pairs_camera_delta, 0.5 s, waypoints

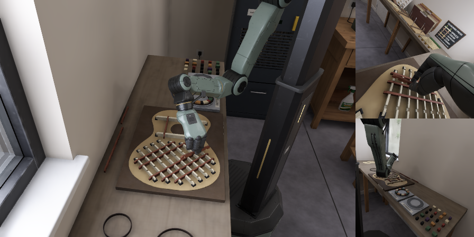R 69 121 1117, -2 82 57, 38 53 -76, 0, tips 19 46 149, 22 66 150, 8 54 76, -14 51 68. Base. Camera 865, 5 -79 -61

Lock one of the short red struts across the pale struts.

position x=+20 y=+67 z=-43 rotation rx=+0.0 ry=-6.7 rz=-5.3 thumb thumb_x=+2 thumb_y=+8 thumb_z=-3 index index_x=+1 index_y=-7 index_z=-2 middle middle_x=+0 middle_y=-1 middle_z=+1 ring ring_x=+0 ring_y=-1 ring_z=+1 | base forward=+0 left=+0 turn_left=+0.0
